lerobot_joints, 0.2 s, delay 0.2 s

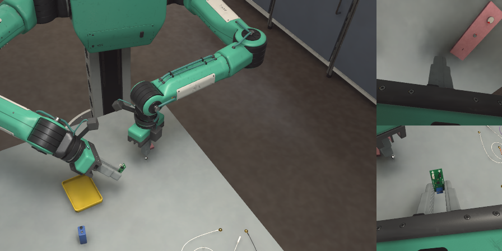R joints 85 50 -88 93 -64 47 -68, 680 -163 89, 24 71 -66, 94 1 34, 19. L joints 90 11 -93 87 90 -86 111, 583 -47 35, 0 -1 -100, -58 82 -1, 0. Torso joints 555. Camera 1401 -312 1030, -63 30 -71, 35 93 9
{"right_j1.pos": 85.3, "right_j2.pos": 50.2, "right_j3.pos": -88.4, "right_j4.pos": 92.8, "right_j5.pos": -64.0, "right_j6.pos": 47.2, "right_j7.pos": -68.3, "right_grip.pos": 17, "left_j1.pos": 90.2, "left_j2.pos": 11.3, "left_j3.pos": -93.1, "left_j4.pos": 86.9, "left_j5.pos": 90.1, "left_j6.pos": -86.4, "left_j7.pos": 110.9, "left_grip.pos": 0, "t1.pos": 555.2}

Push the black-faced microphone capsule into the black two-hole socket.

{"right_j1.pos": 85.3, "right_j2.pos": 50.3, "right_j3.pos": -88.4, "right_j4.pos": 92.8, "right_j5.pos": -64.0, "right_j6.pos": 47.2, "right_j7.pos": -68.3, "right_grip.pos": 0, "left_j1.pos": 89.8, "left_j2.pos": 11.4, "left_j3.pos": -93.3, "left_j4.pos": 86.1, "left_j5.pos": 89.8, "left_j6.pos": -86.2, "left_j7.pos": 109.1, "left_grip.pos": 0, "t1.pos": 555.2}
